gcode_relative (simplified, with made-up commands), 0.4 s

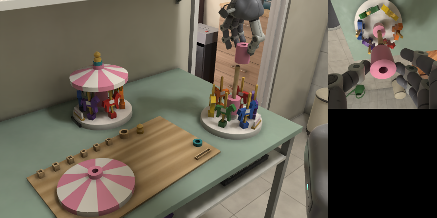R 362 -472 303, -6 -18 -98, 75 -66 8, 44, tips 0 -34 176, 30 42 178, 0 33 180, -30 42 178. Base. Camera 273 569 635, 29 -82 -50, -94 -34 1

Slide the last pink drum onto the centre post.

G91 G1 X8.7 Y10.0 Z-6.6 A-0.3 B-0.4 C0.0 S29.5
